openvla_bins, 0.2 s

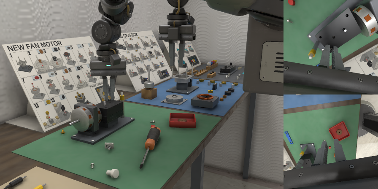R 115 -107 949, 1 96 27, 92 10 -39, 18. L -106 6 939, 1 96 26, -99 5 -15, 7. Base. Camera 345, -1 -96 -26

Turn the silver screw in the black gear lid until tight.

128 128 128 128 128 128 41 128 128 128 128 175 141 1 128 128 128
